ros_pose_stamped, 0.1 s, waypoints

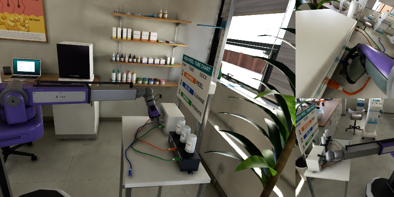R 848 -167 910, 33 -12 -94, -35 -94 0, 0, tips 17 37 103, 20 59 103, 7 32 70, -7 29 63, -17 31 56. Base. Camera 172 -1052 1523, 50 79 -37, 86 -50 9
pose: {position: {x: 0.8478, y: -0.1670, z: 0.9100}, orientation: {x: 0.969, y: -0.174, z: 0.175, w: 0.031}}
gripper: {position: 0.0000}
thumb: {thumb_x: 0.0171, thumb_y: 0.0368, thumb_z: 0.1031}
index: {index_x: 0.0196, index_y: 0.0589, index_z: 0.1034}
middle: {middle_x: 0.0070, middle_y: 0.0323, middle_z: 0.0701}
ring: {ring_x: -0.0075, ring_y: 0.0289, ring_z: 0.0634}
little: {little_x: -0.0171, little_y: 0.0311, little_z: 0.0560}
base: {forward: 0.0000, left: 0.0000, turn_left: 0.000}

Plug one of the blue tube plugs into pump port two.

pose: {position: {x: 0.8545, y: -0.1691, z: 0.9101}, orientation: {x: 0.968, y: -0.175, z: 0.178, w: 0.030}}
gripper: {position: 0.0012}
thumb: {thumb_x: 0.0199, thumb_y: 0.0539, thumb_z: 0.0906}
index: {index_x: 0.0223, index_y: 0.0414, index_z: 0.0919}
middle: {middle_x: 0.0070, middle_y: 0.0324, middle_z: 0.0703}
ring: {ring_x: -0.0078, ring_y: 0.0284, ring_z: 0.0627}
little: {little_x: -0.0158, little_y: 0.0311, little_z: 0.0560}
base: {forward: 0.0000, left: -0.0002, turn_left: 0.000}
